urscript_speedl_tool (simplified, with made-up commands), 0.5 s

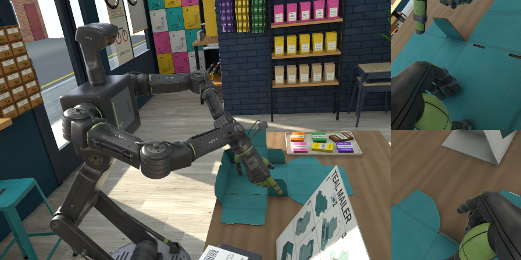R 205 624 934, 59 74 32, 4 36 -93, 64, tips 15 -7 125, 15 100 126, 6 44 74, -10 41 66, -21 39 59. L 126 686 1078, 1 100 1, -76 0 65, 47, tips 15 -16 125, 21 -78 125, 4 -78 125, -12 -78 122, -28 -80 109. Base. Camera 1523, -5 40 92, 99 12 0

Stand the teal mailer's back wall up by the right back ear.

right: speedl(in_tool([0.000, 0.002, 0.011, 0.00, 0.04, -0.02]), a=5)
right: rq_move(112)
right: set_thumb([0.000, 0.010, -0.001])
right: set_index([0.000, -0.010, 0.000])
right: set_middle([0.001, 0.000, -0.001])
right: set_ring([-0.002, -0.001, 0.000])
right: set_little([-0.001, 0.000, -0.001])
left: speedl(in_tool([0.000, 0.000, 0.000, 0.00, 0.00, 0.00]), a=5)
left: rq_move(170)
left: set_thumb([0.000, 0.000, 0.000])
left: set_index([0.000, 0.000, 0.000])
left: set_middle([0.000, 0.000, 0.000])
left: set_ring([0.000, 0.000, 0.000])
left: set_little([0.000, 0.000, 0.000])
set_base([0.000, 0.000, 0.000])
